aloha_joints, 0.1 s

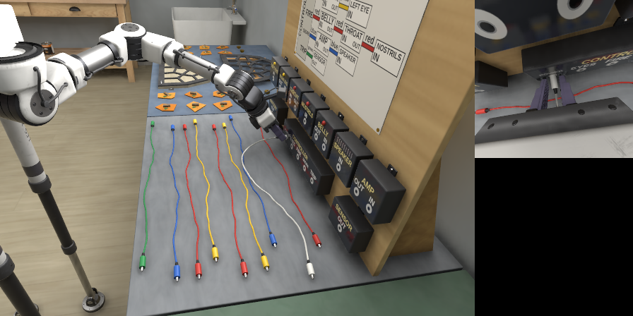R joints -60 98 101 99 -64 -49 -53, 894 100 61, 64 0 -76, 0 -100 0, 22. Torso joints 628. Base. Camera 574 -711 574, 18 79 -58, 98 -19 5
[-1.040, 1.709, 1.757, 1.732, -1.125, -0.864, -0.928, 0.20, 0.628, 0.000, 0.000, 0.000]

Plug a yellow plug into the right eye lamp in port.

[-1.060, 1.734, 1.737, 1.771, -1.131, -0.893, -0.963, 0.20, 0.628, 0.000, 0.000, 0.000]
